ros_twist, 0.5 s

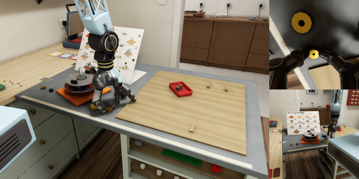R 555 -111 23, -1 1 -100, 85 -52 -1, 20, tips 0 -23 175, 30 112 167, 0 20 177, -30 112 167. Camera -69 -413 474, 84 25 -48, 28 -96 -2

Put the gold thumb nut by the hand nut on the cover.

twist: {linear: {x: 0.010, y: 0.009, z: 0.071}, angular: {x: 0.00, y: 0.00, z: 0.03}}
gripper: {position: 0.005}
thumb: {thumb_x: 0.000, thumb_y: -0.007, thumb_z: 0.003}
index: {index_x: 0.000, index_y: -0.023, index_z: 0.013}
middle: {middle_x: 0.000, middle_y: 0.011, middle_z: 0.005}
ring: {ring_x: 0.000, ring_y: -0.020, ring_z: 0.012}
